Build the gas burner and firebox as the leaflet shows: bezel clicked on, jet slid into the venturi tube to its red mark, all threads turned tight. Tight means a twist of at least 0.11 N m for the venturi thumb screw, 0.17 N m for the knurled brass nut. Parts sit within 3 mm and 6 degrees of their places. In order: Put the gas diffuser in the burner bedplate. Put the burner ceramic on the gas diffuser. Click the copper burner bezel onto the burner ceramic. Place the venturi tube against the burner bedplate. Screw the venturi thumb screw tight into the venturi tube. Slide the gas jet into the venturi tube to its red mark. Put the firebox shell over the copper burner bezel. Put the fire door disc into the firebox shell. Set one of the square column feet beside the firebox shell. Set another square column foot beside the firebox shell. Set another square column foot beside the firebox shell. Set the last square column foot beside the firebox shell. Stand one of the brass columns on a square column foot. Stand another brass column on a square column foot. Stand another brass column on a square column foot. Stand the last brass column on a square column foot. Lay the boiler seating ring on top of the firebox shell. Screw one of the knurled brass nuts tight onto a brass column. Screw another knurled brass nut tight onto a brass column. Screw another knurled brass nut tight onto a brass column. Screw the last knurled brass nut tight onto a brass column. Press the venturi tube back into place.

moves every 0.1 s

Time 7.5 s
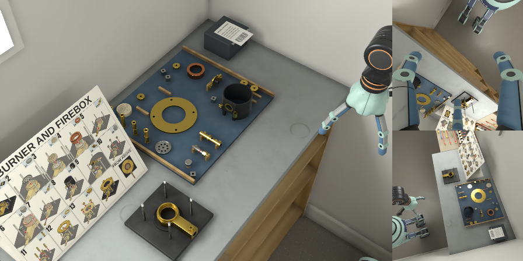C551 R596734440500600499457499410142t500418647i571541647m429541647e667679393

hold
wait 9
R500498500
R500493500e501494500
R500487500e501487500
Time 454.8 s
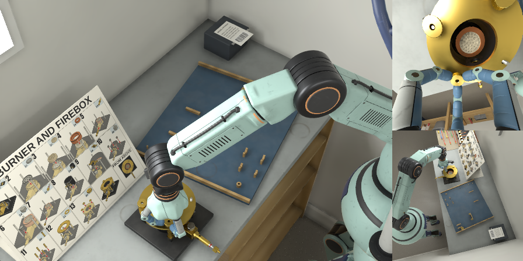C551 R483780402501600499600499502021t500481632i516510633m485509632e556675421

R500500499500506500500i493495495
R500499499500527500500t500506498i493495496
R500499500500548500500m506496497
R500499500500557500500t500506497
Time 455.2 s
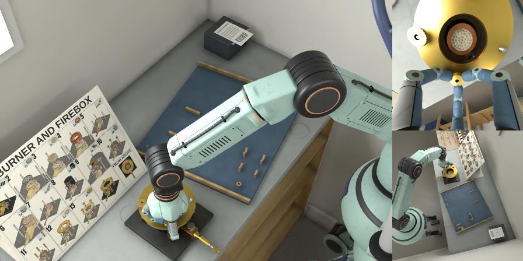C551 R483780401501600499593499464019t500482632i515508632m486509631e556675421

R500499500500558500500
R501500500500559499500
R501500500500558499500
R501500500500558500500
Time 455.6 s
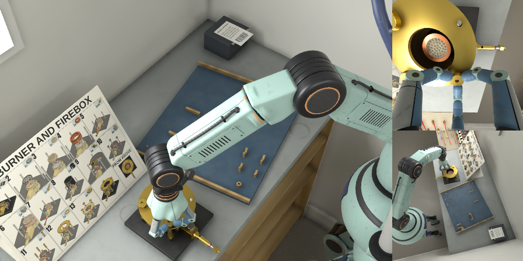C551 R483780401501600499530499405019t500482632i515509632m486509632e556675421

R501500500500558500500
R501500500500558499500
R502500500500558499500
R502500500500559500500
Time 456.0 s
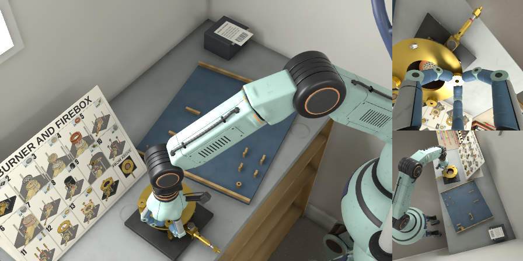C551 R483780401501600499445500416019t500482632i514509632m486509632e556676421

R502499500500559500500m506494496
R502499500500559499500
R502500499499558499500
R502500499500558500500
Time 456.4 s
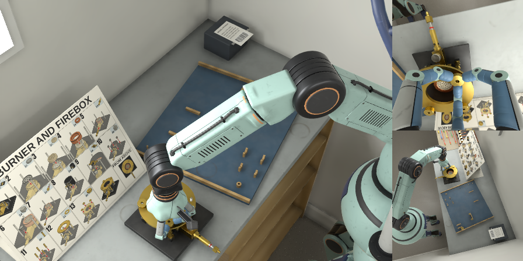C551 R483780402501600500402501479019t500482632i514509632m485509632e556676421

R502500499500558500500
R502500499500558500500
R502500499500558500500
R501500499500558500500i494493495
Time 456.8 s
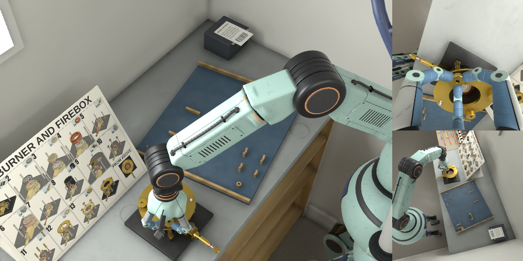C551 R483780402501600500430501571019t500483632i514510632m486509632e556676421

R501500499500558500500
R501500498500557500500
R501500498500558500500
R501500498500559500500
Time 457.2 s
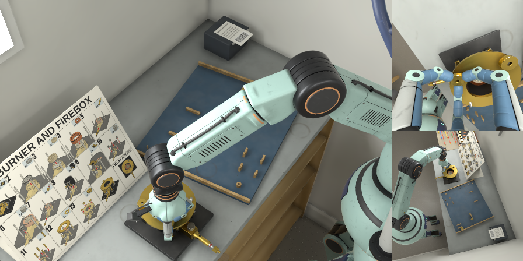C551 R483780402501600500500500600019t500482632i515509632m486509632e556676421

R501500498500559500500
R500500498500558500500
R500500499500552500500i492495494m504494496
R500500499500532500500
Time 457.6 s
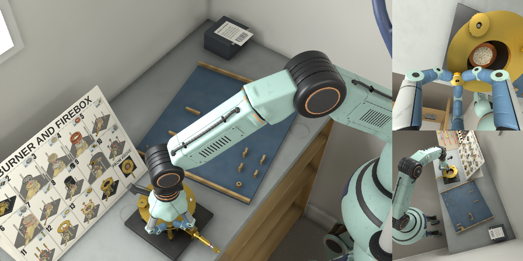C551 R483780402501600499583500556019t500482632i515508632m486509632e556676421

R500500499500510500500
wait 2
Rt500504498i495496497m503496498
Rt500501499i498499499m501499499
Rt500499500i501501500m499501500
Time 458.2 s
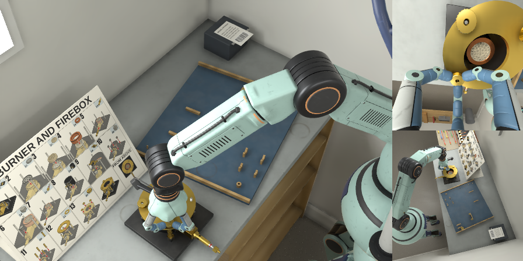C551 R483780402501600499587500549020t500481632i516509632m486509632e556675421

Rt500497500i503502500m497502500
hold
hold
R500500500500494500500m499500500
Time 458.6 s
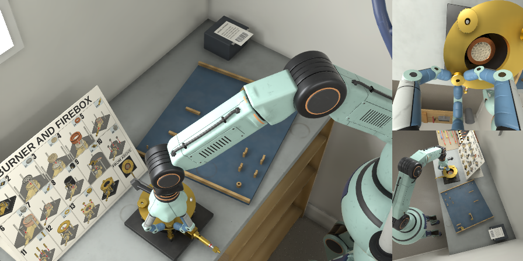C551 R483780401501600499587500550026t500479632i518511632m483511632e556675421

R500500500500473500500m499500500
R500500500500452500500
R500500500500444500500m499500500
R500500500500442500500
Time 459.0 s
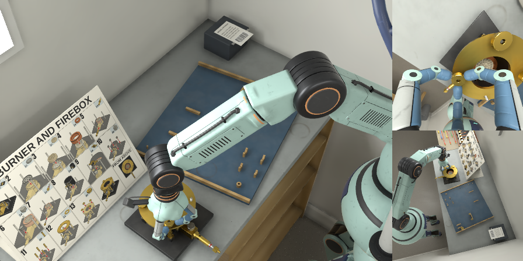C551 R483780401501600499533500595027t500478632i519511632m482511632e556676421

R500500500500441501500
R500500500500442501500
R500499500500442500500
R500500500500442500500m499500500
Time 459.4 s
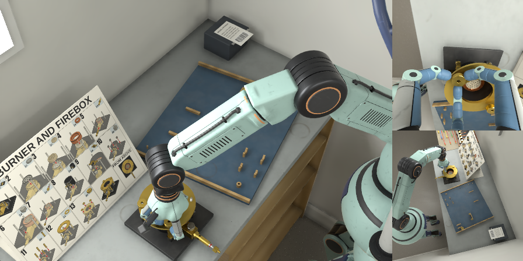C551 R483780401500600499448501585027t500478632i519511632m482510632e556675421

R500501500500442500500m499500501
R500500500500441500500
R500500500500442500500
R500500500500441500500
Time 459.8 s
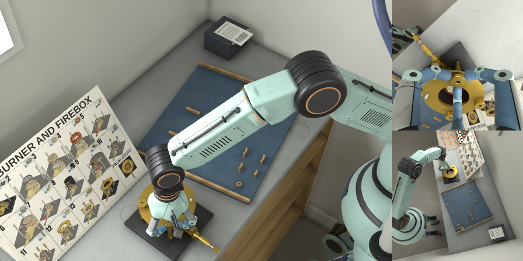C551 R483780401500600499401501513028t500478632i519511632m481511633e556675421

R500500500500442500500
R500500500500442500500
R500500500500442500500
R500500500500442500500m500501500
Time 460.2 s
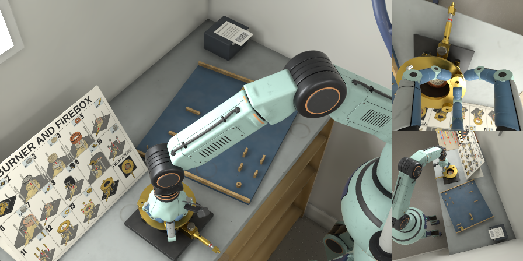C551 R483780401501600499421500439028t500478632i519511632m481510633e556675421

R500500500500442501500
R500500500500442501500
R500500500501442500500
R500500500501442500500
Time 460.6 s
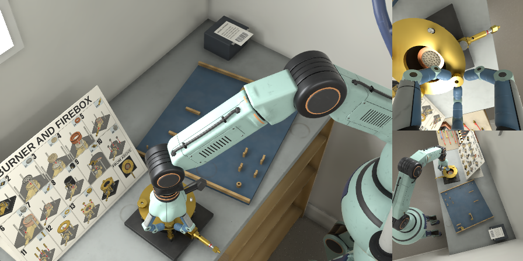C551 R483780401501600500508499400028t500478632i519511632m481511633e556675421

R500500500500441500500
R500500500500441500500
R500500500500442500500
R500500500500442501500
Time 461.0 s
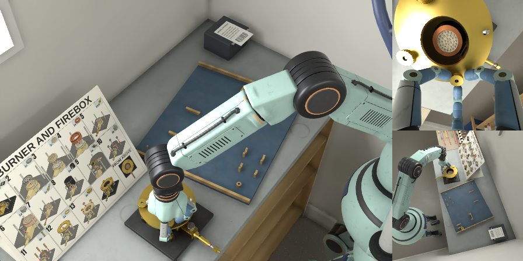C551 R483780401501600499583499444028t500478632i519511632m481511633e556676421

R500500500500442501500
R500500500500448500500t500505501i496498501m504497500
R500500500500470500500
R500500500500489500500t500499500i496497500m505497500
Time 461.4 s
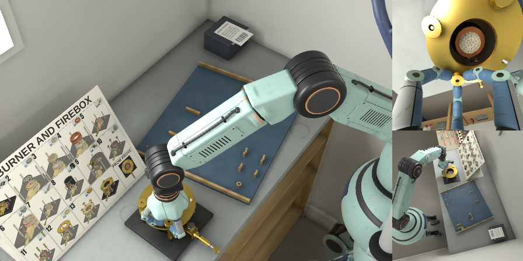C551 R483780402501600499600499501023t500481633i517510633m483510633e556675421

Rt500501498i498498498m502499498
Rt500504496i495496495m504498496
Rt500507496i492495494m506497495
R500500500500506500500
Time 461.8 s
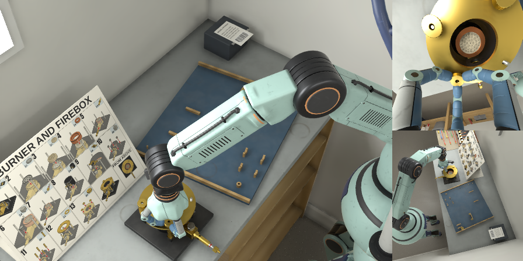C551 R483780402501600499600499501020t500481632i515509632m486508631e556676421

R500499499500528500500t500507497i492495495m506496497
R500499499500548500500
R500499499500557500500
R500499500500559500500
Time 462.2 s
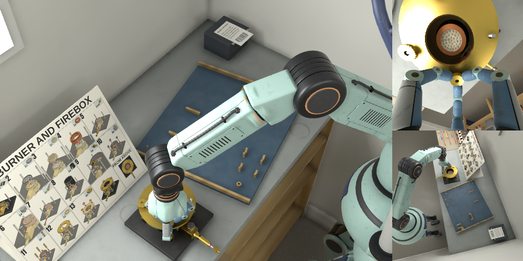C551 R483780401501600499576499435019t500481632i516508632m486509631e556676421

R500499500500558500500
R501499500500557500500
R501500500500558499500
R501500500500558499500
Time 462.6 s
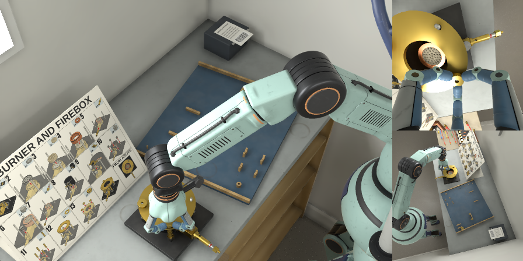C551 R483780401501600499498499400019t500481632i515508632m486509632e556676421

R501499500500558500500
R501499500500559500500
R501500500499558500500m506494496
R501500500499559500500
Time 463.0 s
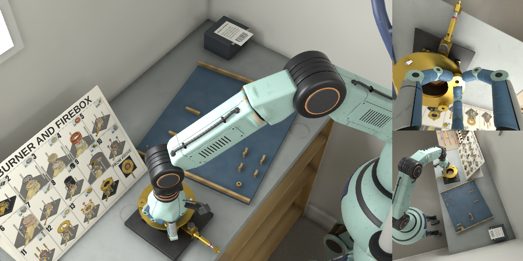C551 R483780401500600499428500431019t500482632i515509632m485509632e556675421

R501499500500558499500
R501500500500558499500
R501500500500558500500
R502499500500558500500
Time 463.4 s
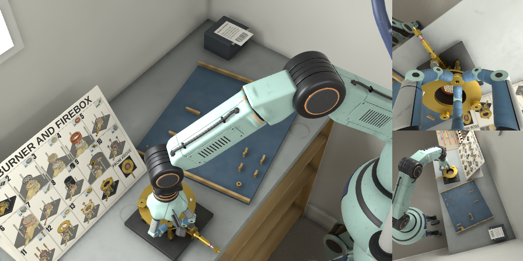C551 R483780402501600499403501524019t500482632i515509632m485509632e556676421

R502500499500557500500
R502500499500558500500
R502500499500558500500
R501500499500558500500
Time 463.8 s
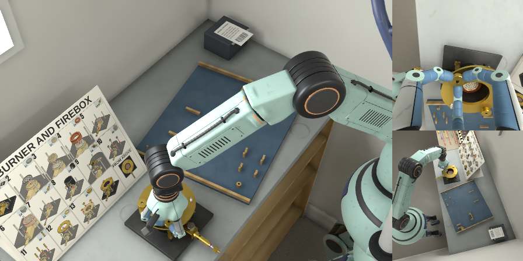C551 R483780402501600500458501591019t500483632i515509632m485509632e556676421

R501500499500559500500
R501500499499558500500
R501500499499559500500
R501500499500558500500
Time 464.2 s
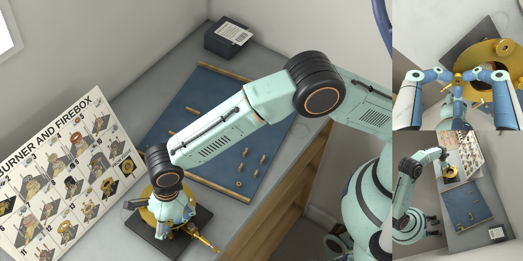C551 R483780402501600499544501590019t500482632i515509632m486509632e556676421

R501500499501558500500
R501500499500552500500
R501500498500530500500
R501500499500510500500
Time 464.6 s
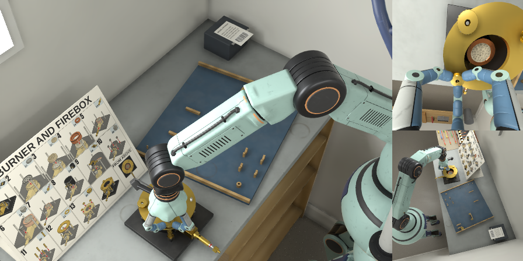C551 R483780402501600499587500549019t500482632i516508632m486509632e556676421

hold
Ri491496494m504493496
Rt500504498i493497496m503495497
Rt500501499i498499499m501499499
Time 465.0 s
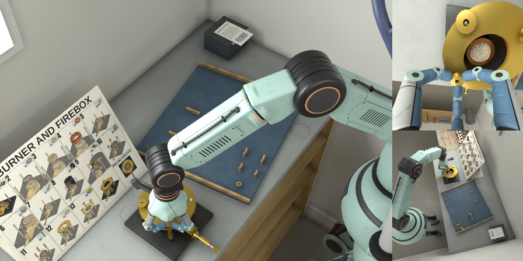C551 R483780402500600499588500548020t500481632i516509632m485508632e556675421

Rt500499500i501500500m499501500
Rt500497500i503502500m497502500
R500500499
hold
R500500500500494500500
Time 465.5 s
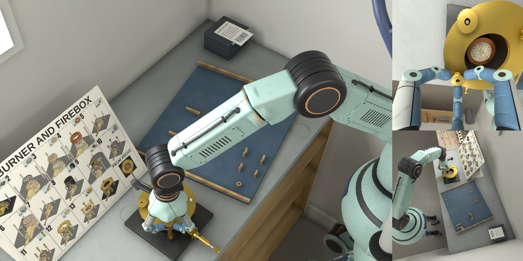C551 R483780401500600499587500549026t500478632i519510632m483510632e556675421

R500500500500473500500
R500500500500452500500
R500500500500443500500m499500500
R500500500500441500500
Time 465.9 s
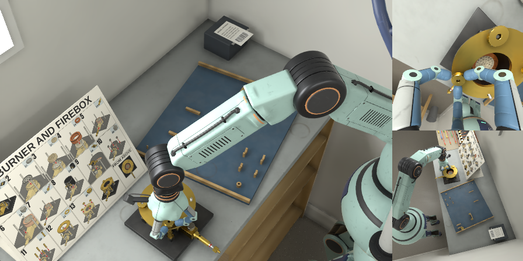C551 R483780401501600499543500590027t500478632i519511632m482510632e556676421

R500500500500442501500
R500500500500442501500
R500500500500442500500
R500500500500441500500
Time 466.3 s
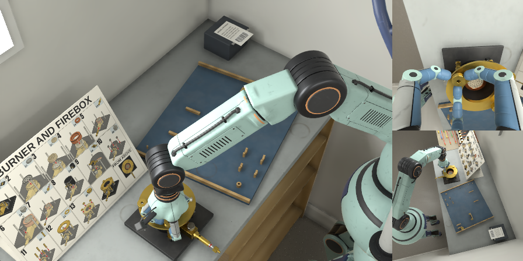C551 R483780401500600499467501595027t500478632i519511632m482510632e556675421

R500500500500442500500
R500500500500442500500
R500500500500441500500
R500500500500443500500
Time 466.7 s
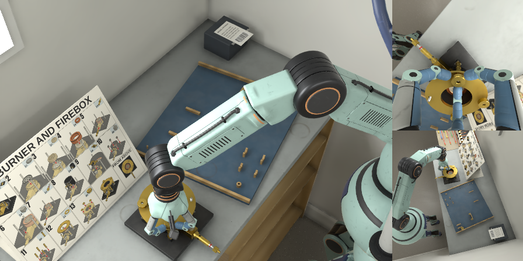C551 R483780401501600499403501523027t500478632i519511632m482510632e556676421

R500500500500443500500
R500500500500442501500
R500500500500442501500m500501500
R500500500500442500500
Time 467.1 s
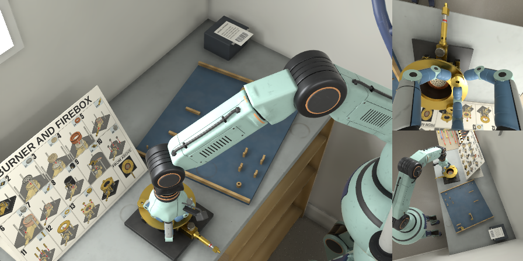C551 R483780401500600499421500439028t500478632i519511632m481511632e556675421

R500500500500442500500
R500500500500441500500
R500500500501442500500
R500500500501442501500
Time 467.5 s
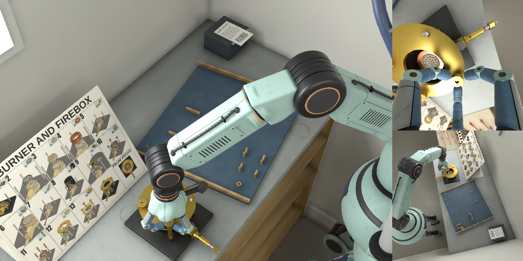C551 R483780401501600499498499400028t500478632i519511632m481511632e556676421

R500500500500443501500
R500500500500443500500
R500500500500441500500
R500500500500442500500
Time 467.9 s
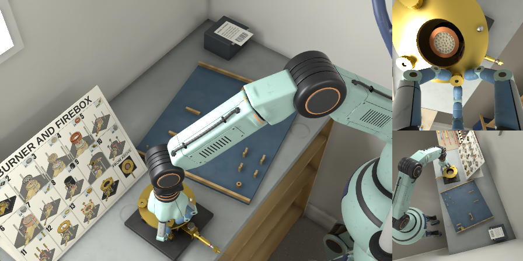C551 R483780401501600499568499427028t500478632i519511632m481511632e556676421

R500500500500441500500
R500500500500448500500t500505500i496498500m504497500
R500500500500470501500
Rt500499500i496498500
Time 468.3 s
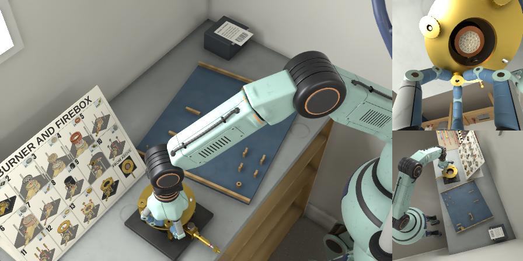C551 R483780402501600499600499501022t500481633i516510633m484509632e556676421

R501500500500499500500t500500499i499499499m501500499
Rt500504497i496497496m504498497
Rt500507497i494496495m506497496
R500500500500506500500t500505498i496498497m504498498
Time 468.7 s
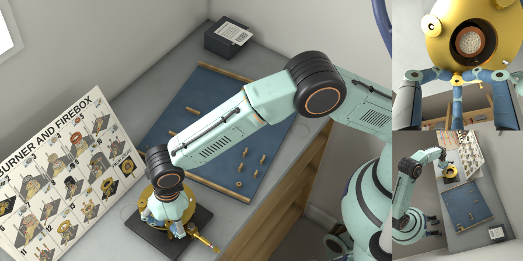C551 R483780402501600499600499502021t500480632i516509632m485509631e556675421

R500500500500527500500t500505498i495497498m504498498
R500500500500548500500m504497498
R500500500500557500500i494497497
R501500500500558499500t500506497i493496496m505496497
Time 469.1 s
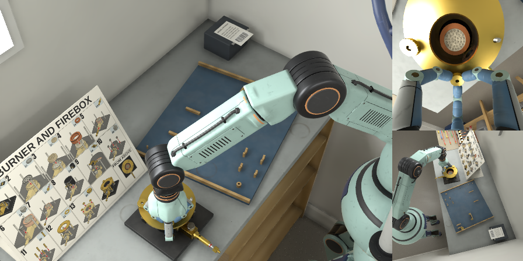C551 R483780401500600499583499444020t500481632i515509632m485508632e556676421

R501500500500558499500m507496496
R501500500500559500500i493495495
R501500500500559500500
R501500500500557500500
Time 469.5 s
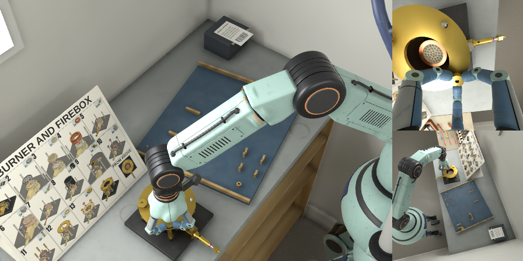C551 R483780401501600499519499402019t500481632i514509632m485508632e556676421

R501500500500557500500
R501500500500559500500
R501500500499559500500
R502500499499558500500
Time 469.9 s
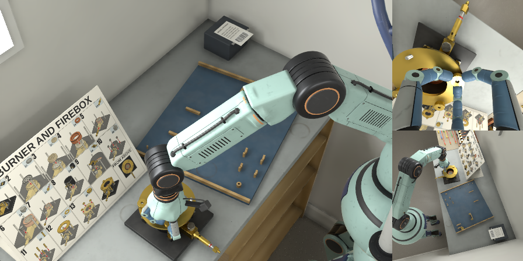C551 R483780402500600500436500423019t500482632i514509632m485509632e556676421

R502500499500558499500
R501500499500558499500
R501500499500559500500
R501500499500559500500
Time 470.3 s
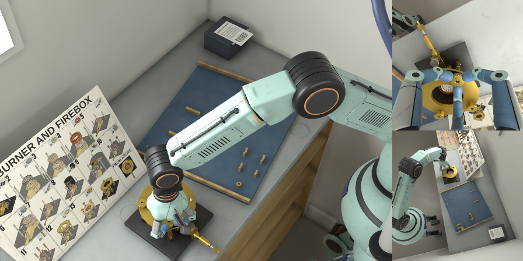C551 R483780402501600500401501512019t500482632i515509632m485509632e556676421

R501500499500558500500
R501500499500558500500m507494495
R501500499500558500500
R501500499500558500500
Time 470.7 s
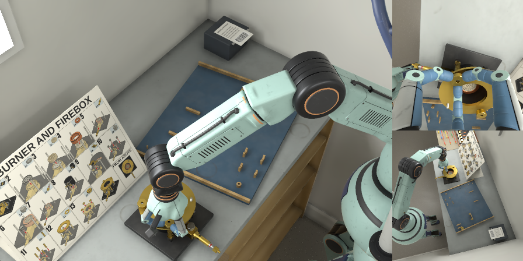C551 R483780402501600499448501585019t500482632i515509632m485509631e556676421

R501500499500558500500
R501500498500558500500
R500500499500559500500
R500500499500558500500
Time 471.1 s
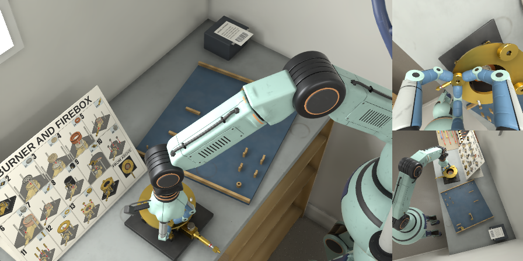C551 R483780402501600499534500594019t500482632i515509632m486508631e556676421

R500500499500558500500
R500500499500553500500
R500500499500532500500
hold
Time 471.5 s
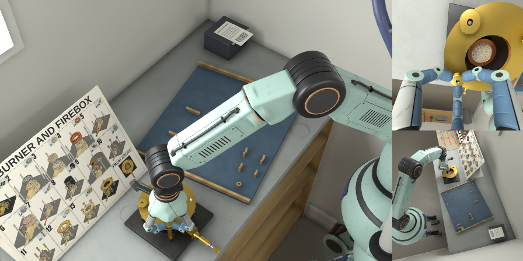C551 R483780402501600499585500552019t500482632i515509632m486508631e556676421

hold
Rm505496496
Rt500503498i496497498m503498498
R500500500500495500500t500499500i500500501m500500501
R500500500500474500500t500498500i502501500m498501500
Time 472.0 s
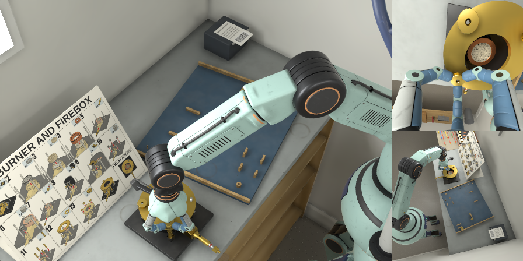C551 R483780402501600499586500551020t500481632i516509632m485509632e556676421

R500500499500453500500t500497500i502501500m498501500
R500500499500444500500
R500500500500442501500t500499500
R500500500500442501500i500499499
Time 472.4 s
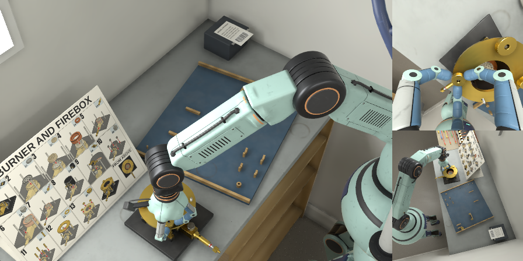C551 R483780401501600499524501597025t500479632i518511633m483509632e556676421

R500500500500442500500
R500500500500441500500
R500500500500442500500
R500500500500442501500
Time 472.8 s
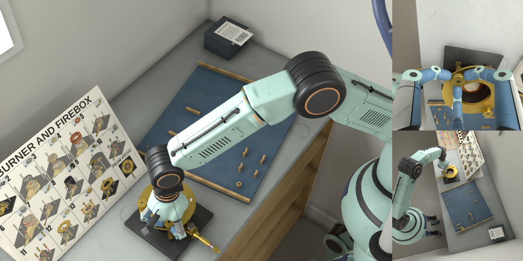C551 R483780401501600499439501579026t500479632i518510632m483509632e556676421

R500500500500442501500
R500500500500441500500m501501499
R500501500500443500500
R500501500500441500500
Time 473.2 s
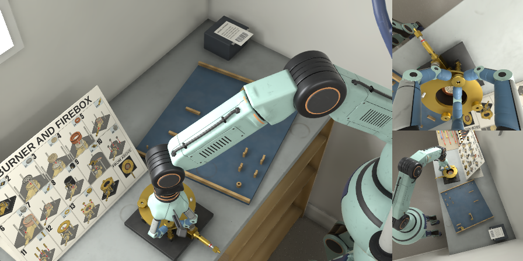C551 R483780401500600499400500503026t500479632i518510632m482510632e556675421

R500500500501442500500
R500500500501442500500
R500500499500443500500
R500500499500442500500
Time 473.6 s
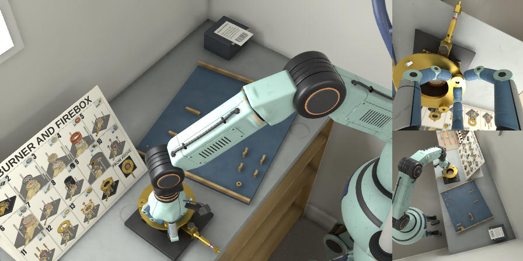C551 R483780402501600499427500431026t500479632i518510632m482510631e556676421

R500500500500442500500m502499499
R500500500500443500500m501499500
R500500500500442501500
R500500500500441501500
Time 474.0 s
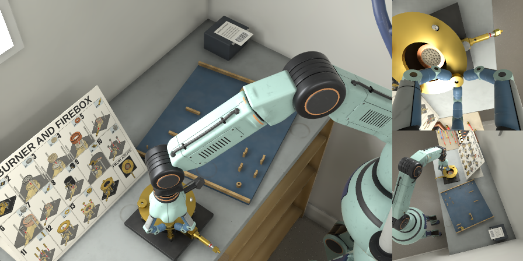C551 R483781401501600499517499402026t500479632i518510632m483510631e556676421

R500499500500441500500m499500500
R500500500500443500500
R500500500500442500500
R500500500500442501500m499501500
